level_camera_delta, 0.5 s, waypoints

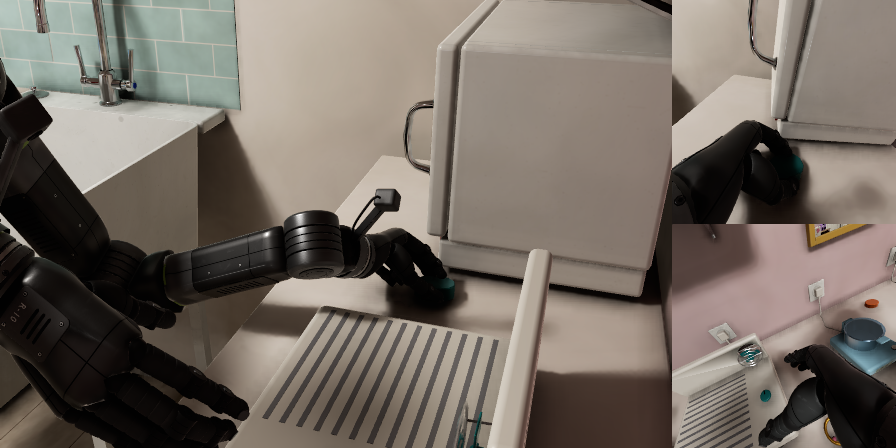R -106 325 441, 59 64 50, 55 14 -82, 96, tips 15 -12 123, 21 106 124, 4 106 125, -13 107 122, -28 104 102. L 137 512 880, 74 67 -1, -10 9 -99, 33, tips 16 -20 125, 24 -66 126, 6 -70 126, -9 -41 64, -21 -39 59. Camera 533, 0 43 90, 100 0 0

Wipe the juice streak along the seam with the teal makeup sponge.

R500500500500500500500 L465481512500500500485t499497500i500500499m500504499r500500499l500500500
